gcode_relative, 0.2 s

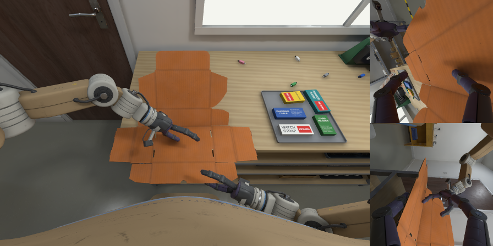R 205 -64 869, 39 92 -4, 0 4 100, 85, tips 0 -52 146, 0 50 147. L 341 0 874, -14 -71 -69, 33 63 -70, 93, tips 0 52 146, 0 -58 146. Base. Head 0 58. Camera 84 -1 1400, 52 0 -85, 0 -100 0

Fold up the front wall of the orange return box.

T1 G91 G1 X10.4 Y2.9 Z26.0 A-3.4 B0.1 C1.8 S74.1
T2 G91 G1 X0.0 Y0.0 Z0.0 A0.0 B0.0 C0.0 S118.9
T2 M100 (thumb) 0.0 2.8 -0.8
